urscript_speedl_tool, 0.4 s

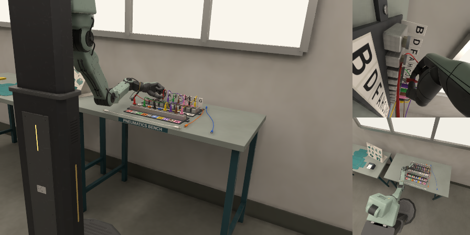R -49 466 1885, 86 38 -35, 44 -21 87, 0, tips 21 42 128, 25 67 131, 8 54 76, -13 52 67. Base. Camera 1400, 2 31 95, 100 -7 0

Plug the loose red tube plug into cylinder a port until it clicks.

speedl(in_tool([0.013, -0.002, 0.005, 0.00, 0.00, 0.00]), a=5)
rq_move(254)
set_thumb([0.006, 0.024, -0.019])
set_index([0.006, -0.021, -0.019])
set_middle([0.000, 0.000, 0.000])
set_ring([0.000, 0.000, 0.000])
set_base([0.000, 0.000, 0.000])
